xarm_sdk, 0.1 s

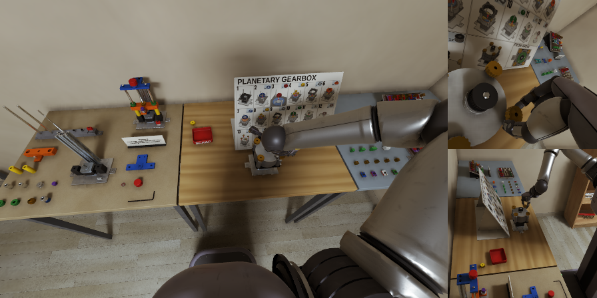R 439 -235 128, 0 0 -100, 45 -89 0, 12, tips 13 21 104, 13 53 105, 6 38 54, -9 36 48. Base. Camera 121 -6 669, 55 -4 -83, -7 -100 0
arm.set_servo_cartesian([438.7, -235.3, 128.3, -180.0, -0.2, 26.5])
arm.set_gripper_position(129)
arm.move_thumb(13.4, 20.7, 104.3)
arm.move_index(12.9, 53.4, 105.3)
arm.move_middle(5.8, 37.8, 53.8)
arm.move_ring(-8.6, 36.2, 47.7)
base.move(0.0, 0.0, 0.0)

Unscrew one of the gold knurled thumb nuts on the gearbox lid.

arm.set_servo_cartesian([438.7, -234.4, 128.7, -180.1, -0.1, 65.6])
arm.set_gripper_position(0)
arm.move_thumb(12.8, 32.2, 102.4)
arm.move_index(14.0, 44.4, 102.9)
arm.move_middle(5.8, 38.0, 53.2)
arm.move_ring(-8.6, 36.1, 46.8)
